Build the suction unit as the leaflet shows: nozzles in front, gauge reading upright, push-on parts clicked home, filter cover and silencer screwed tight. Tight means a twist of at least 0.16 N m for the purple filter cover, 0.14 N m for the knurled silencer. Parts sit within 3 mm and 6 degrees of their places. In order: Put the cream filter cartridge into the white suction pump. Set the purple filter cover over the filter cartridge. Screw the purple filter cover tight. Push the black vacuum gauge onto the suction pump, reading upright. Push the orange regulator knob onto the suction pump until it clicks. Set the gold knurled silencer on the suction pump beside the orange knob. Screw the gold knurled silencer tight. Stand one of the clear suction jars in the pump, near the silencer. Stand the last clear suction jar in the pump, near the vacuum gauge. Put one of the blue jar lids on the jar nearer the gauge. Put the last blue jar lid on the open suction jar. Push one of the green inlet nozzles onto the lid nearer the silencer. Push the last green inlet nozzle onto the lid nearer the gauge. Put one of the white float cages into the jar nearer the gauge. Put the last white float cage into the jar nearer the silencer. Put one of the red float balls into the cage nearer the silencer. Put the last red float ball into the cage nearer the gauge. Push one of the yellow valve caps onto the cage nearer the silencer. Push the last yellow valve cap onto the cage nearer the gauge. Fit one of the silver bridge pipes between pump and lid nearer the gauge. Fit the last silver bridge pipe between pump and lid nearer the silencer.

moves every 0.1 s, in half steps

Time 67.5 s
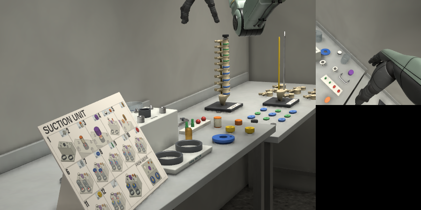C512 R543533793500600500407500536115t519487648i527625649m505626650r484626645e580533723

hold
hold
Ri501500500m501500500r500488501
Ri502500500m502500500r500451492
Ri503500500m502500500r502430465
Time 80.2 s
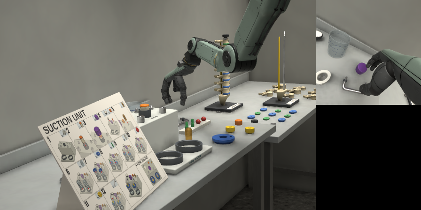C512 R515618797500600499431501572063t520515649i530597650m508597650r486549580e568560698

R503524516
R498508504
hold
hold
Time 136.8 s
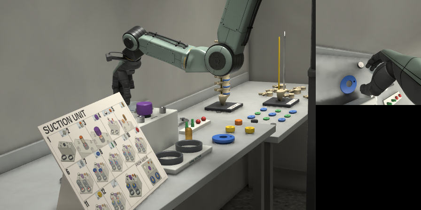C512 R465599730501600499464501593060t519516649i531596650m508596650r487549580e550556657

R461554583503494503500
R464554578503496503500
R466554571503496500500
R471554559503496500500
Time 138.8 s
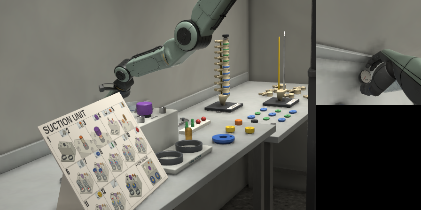C512 R451631757500600500457500590060t519516649i531596650m508596650r487549580e528538681

R500524500
R503516500
R502508499
hold
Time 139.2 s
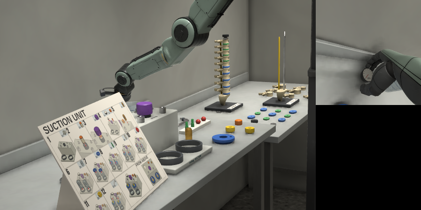C512 R451635757500600500456500590060t519516649i531596650m508596650r487549580e526536683

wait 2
Rt501502500i500498500m500498500
Rt501505500i500495500m500495500
Ri500495500
Rt500504500i500494500m500495500
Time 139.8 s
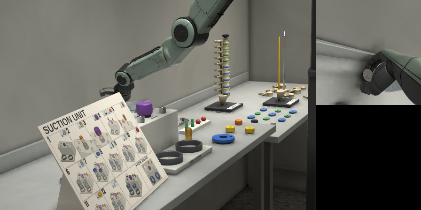C512 R451634757500600500456500590053t520520649i531592650m508592650r487549580e526536683

Rt500504500i500494500m500495500
Ri500494500m500495500
Rt500504500i500494500m500495500
Rt500499500i499499500m500499500
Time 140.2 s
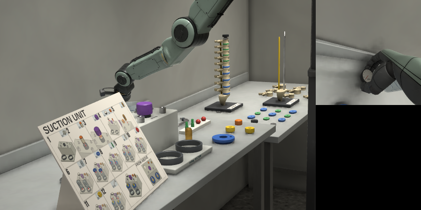C512 R451634757500600500456500590045t520522649i531586650m508587650r487549580e526536683

Rt501514498i499493498m500495498r500500498
Rt502528493i498487496m499489496r500500496
R500496500t503539488i498482495m499483494
R498480501t503537489i498482495r500500496
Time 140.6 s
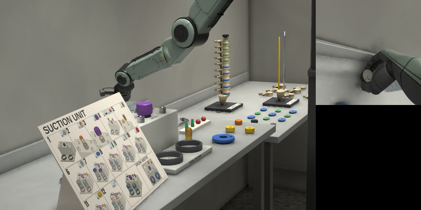C512 R451634757500600500456500590041t519525648i531585650m508586649r487549576e526536683

R499462498t504537489i498480495m500482494r500500497
R502454487r500500497
R505450478r500501497
R505448472
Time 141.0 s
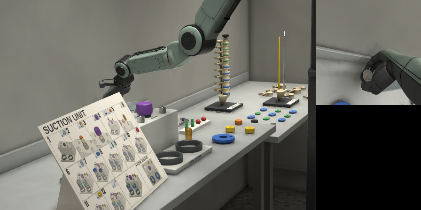C512 R451625755500600500456500590040t519525648i531584650m508585649r487549572e532543677

R506450461r500501497
R508452445
R511452433r500501497
R513452423
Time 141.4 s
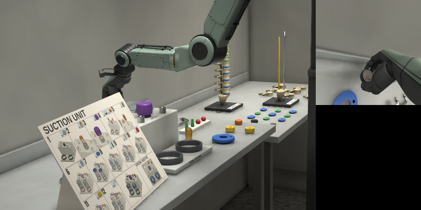C512 R453615746499600500456500590040t519525648i531584650m508585649r487550570e540550667

R514454412
R514458406
R514464406
R515466403
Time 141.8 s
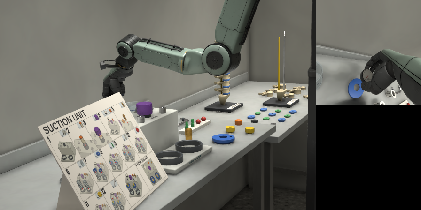C512 R456605726499600501456499590040t519525648i531584650m508585649r487551568e549556655

R515466403
R515468403
R515468403
R515470400
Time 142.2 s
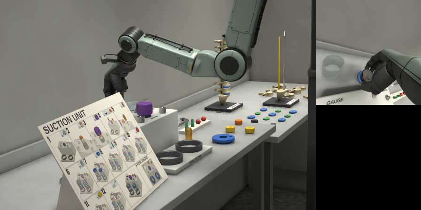C512 R460597705499600501456499590040t519525648i531584650m508585649r487551568e556559647

R515474403
R514478406
R512486413
R508500435
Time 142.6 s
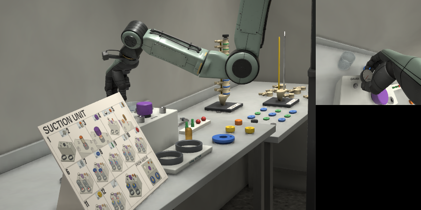C512 R464591681499600501456499590040t519525649i531584650m508585649r487551568e562560642

R505508459
R501506483499500498500
R500504497
Rt505538488r500501499
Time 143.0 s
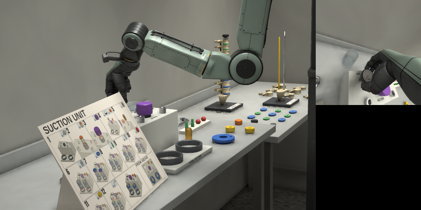C512 R464592676500600500456500590040t519525649i531584650m508585649r487551568e563560641

hold
hold
R498506501500504500500
R498512501498508501500
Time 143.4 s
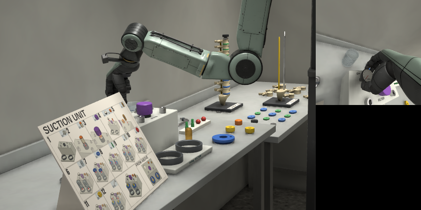C512 R464593676500600500458500591040t520525648i531584650m508585649r487552567e563560641

R498512501
R500510500
R500508500
R500508500
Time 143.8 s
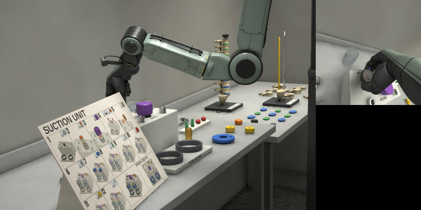C512 R464596676500600499459500591040t520525648i531584650m508585649r487552567e563560641

R500512500
R500516500
R500518500
R500516500
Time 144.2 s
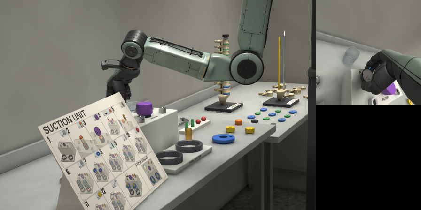C512 R464598677499600500460500591040t519525648i531584650m508585649r487552567e564560641

R502518499
R500526500
R499532498
R500538500t504537489
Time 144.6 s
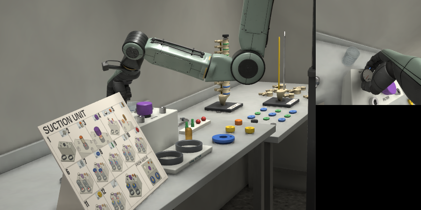C512 R464599676498600500460500591040t519525648i531584650m508585649r487552567e564560641

R499540498
hold
R500528497
R502516499
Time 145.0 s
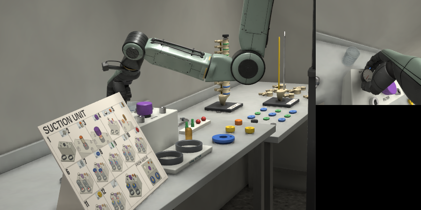C512 R464599677498600500460500592040t519525648i531584650m508585648r487552567e564560641

R500508497
R500500497
hold
hold
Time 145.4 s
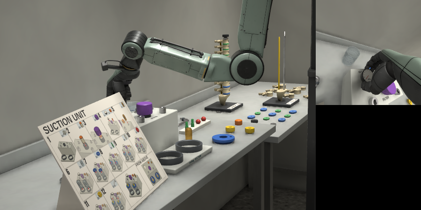C512 R464599677499600500460500591040t519525648i531584650m508585649r487552567e564560641

R500500500t502525494i498487497m500488497
Rt500506499i500497499m500497499
R499498498t500499500i500501500m500501500
hold
R499496498
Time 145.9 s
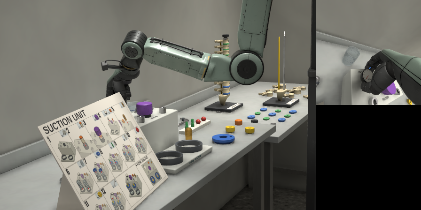C512 R464599676500600500460500591045t519523649i532586650m508587649r487552567e564560641

Rt500499500i500501500m500501500
R500496500t500497500i500503500m500503500
R500492500t500496500i499505500m500505500r500498504
R502478499t500498500r500498506
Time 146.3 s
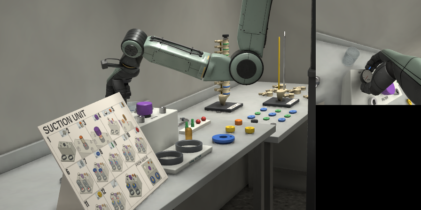C512 R464597676499600499459500591052t519520649i531590650m508591649r487550569e564560641

R504458502t501501500i499502500m500501500r500499506
R512438511r500499507
R525428523r500499506
R548442543r500499505
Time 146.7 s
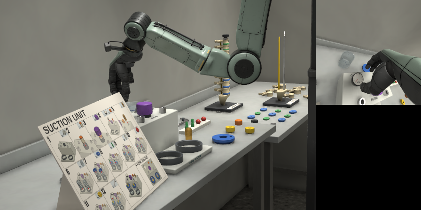C512 R468583680499600499459500591051t520521649i531591650m508591649r487549578e563560641

R568466561500498497500
R577492568
R580510571
R578522570
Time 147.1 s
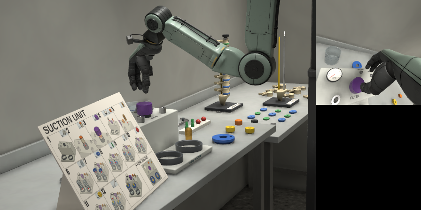C512 R485582695500600499458501591051t520521649i531591650m508591649r487549579e572561641

R577528568
R577532568503498500500
R578532570
R580532569
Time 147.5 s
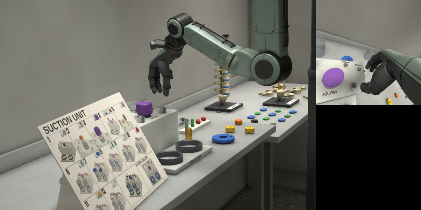C512 R502589711500600499457501590051t520521649i531591650m508591649r487549579e582561635

R577532568
R577534568502500499500
R577534568
R577534568
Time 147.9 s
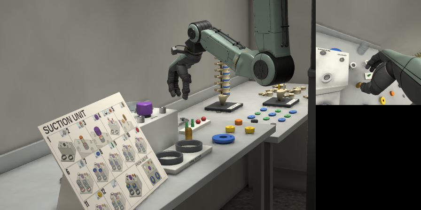C512 R517595724500600499457501590051t520521649i531591650m508591649r487549579e582560631

R578534570
R578534570502500499500
R575532570502498499500
R575532570
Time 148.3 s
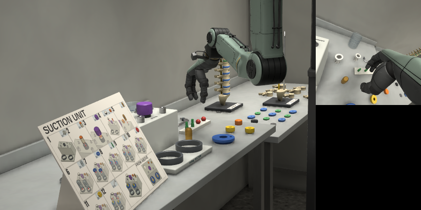C512 R537603741500600499456501590051t520521649i531591650m508591649r487549579e578561634

R577532568
R578532570
R578532570502500499500
R577532568
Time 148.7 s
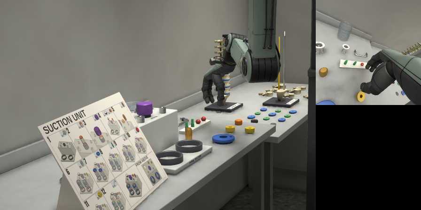C512 R554611757499600499456500590051t520521649i531591650m508591649r487549579e576561645

R576534567
R574536568502500499500
R573540567502498499500
R569546562
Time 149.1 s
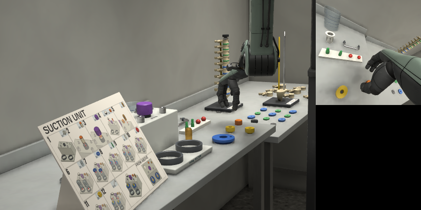C512 R571620772499600499455500589051t520521649i531591650m508591649r487549579e578559660

R564550556
R544546539
R523540520
R508522506
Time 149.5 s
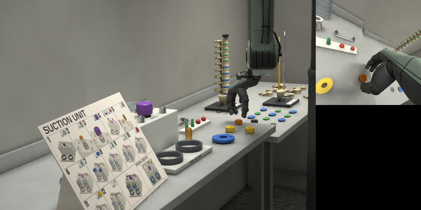C512 R579629779499600499455501589051t520521649i531591650m508591649r487549579e582555672

R500506500
hold
hold
hold
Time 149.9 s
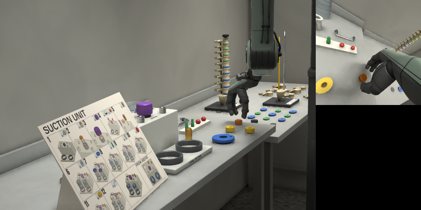C512 R579629779500600500455500589051t520521649i531591650m508591649r487549579e582555672

hold
R498500501
hold
hold
hold
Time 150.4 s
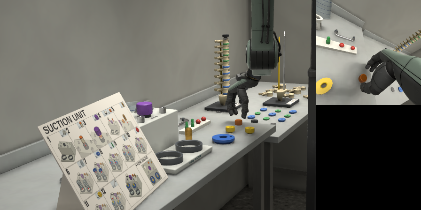C512 R579629780500600500455500589051t520521649i531591650m508591649r487549579e582555672

R500508500t500503500i500496500m500497500
R500518500t500505500i500495500m500496500
R500526500m500496500
R500528500t500504500i500498500m500498500
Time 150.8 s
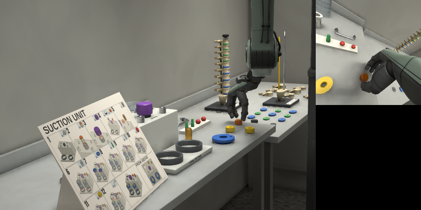C512 R579633780500600500455500589043t520525649i531587650m508588649r487549579e582555673

R499524498t501517496i499491498m500492498r500500498
R500516500t499500500i500499500m500500501r500500501
R500508500t499496501m500501501r500500501
hold
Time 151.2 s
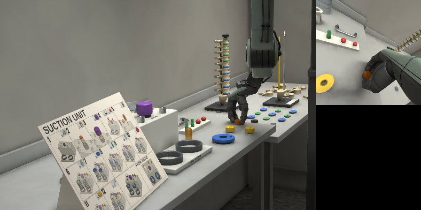C512 R579637780500600500455500589036t519529648i530584650m508585650r487549580e583555674

hold
Rt500503500i500496500m500496500
Rt501506500i500495500m500495500
Ri500495500m500495500
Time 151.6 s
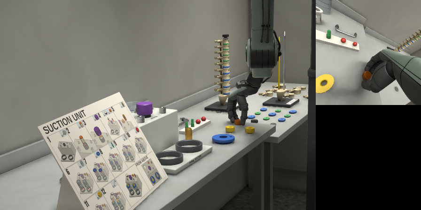C512 R579637780500600500455500589033t519530649i530582650m508583650r487549580e583555674

Rt500505500i500495500m500495500
Rt500504500i500495500m500495500
Rt500504500i500495500m500495500
Rt500501500i500499500m500499500
Rt501516496i499493498m500494497r500500498
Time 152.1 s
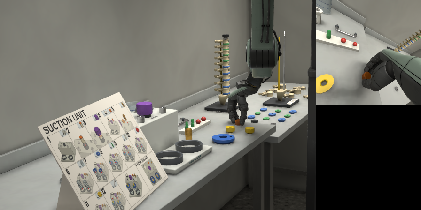C512 R579637780500600500455500589024t520533649i531576650m508577650r487549580e583555674

Rt503531489i498486495m499487494r500500496
Rt505540482i497480492m499481491
R500488500500496500500t505538483r500500496
R499468498500488500500t505538484i497479492m499480491r500500497
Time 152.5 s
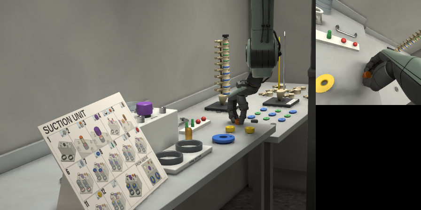C512 R579636780500600500454500589019t520538648i531576650m508577650r487549576e583555674

R491444492500482500500t504537484r500500497
R476424481500476500500r500500497
R457420468498472501500
R438426455498472501500t505537484r500501497
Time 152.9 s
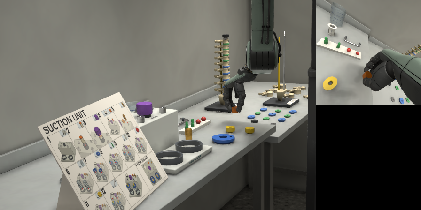C512 R574621776500600500439500579019t519538648i531575650m506577649r487549572e582556670

R425440446498472501500
R419454443498472501500r500501497
R417462440498470501500
R414468437498470501500r500501498
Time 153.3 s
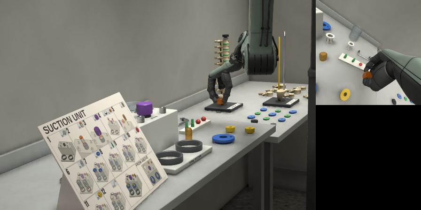C512 R557610763500600501424500564019t519538648i531575650m506577649r487550568e578558662

R413474435498472501500
R411476436498472501500
R411476436498472501500
R411476436498470501500
